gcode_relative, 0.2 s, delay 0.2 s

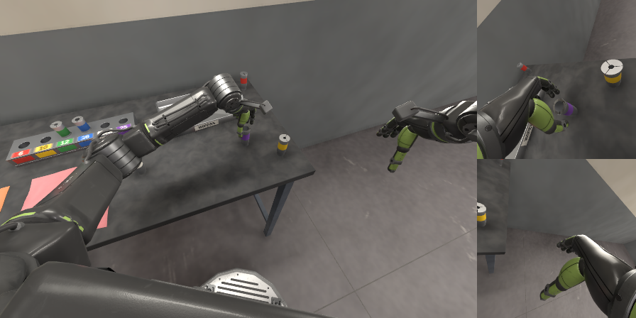R 472 -309 177, 1 -1 -100, 100 -9 1, 96, tips 15 -12 123, 21 106 124, 4 106 125, -13 107 122, -28 104 102. L 587 71 89, 0 0 -100, -97 26 0, 60, tips 15 -9 124, 24 -85 126, 6 -84 125, -10 -41 66, -21 -39 60. Base. Head 10 52. Camera 97 11 542, 60 10 -79, 17 -99 0

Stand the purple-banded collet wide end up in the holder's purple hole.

T1 G91 G1 X0.1 Y-0.4 Z-0.2
T2 G91 G1 X0.0 Y0.3 Z-3.0 A0.0 B0.0 C0.0 S29.6
T2 M100 (thumb) 0.0 -4.8 0.1
T2 M100 (index) 0.0 6.9 0.1
T2 M100 (middle) 0.0 6.6 0.1
